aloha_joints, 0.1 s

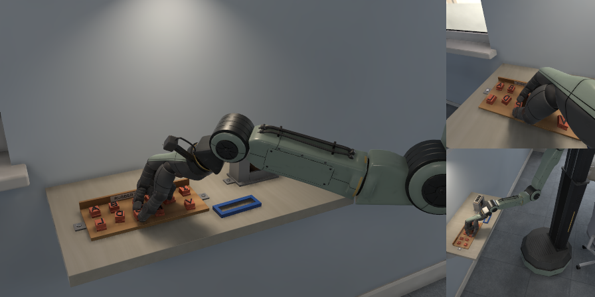R joints -15 20 81 -13 -54 64, 763 177 27, 31 45 -84, 82 -57 0, 6, tips 20 38 149, 21 73 150, 8 53 83, -13 49 73. Torso joints 715. Base. Camera 252 764 511, 44 -80 -41, -87 -49 1
[-0.256, 0.353, 1.411, -0.219, -0.950, 1.113, 0.05, 0.020, 0.038, 0.149, 0.021, 0.073, 0.150, 0.008, 0.053, 0.083, -0.013, 0.049, 0.073, 0.715, 0.000, 0.000, 0.000]

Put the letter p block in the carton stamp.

[-0.251, 0.350, 1.460, -0.208, -0.993, 1.095, 0.00, 0.019, 0.043, 0.148, 0.022, 0.067, 0.149, 0.008, 0.053, 0.083, -0.013, 0.049, 0.074, 0.715, 0.000, 0.000, 0.000]
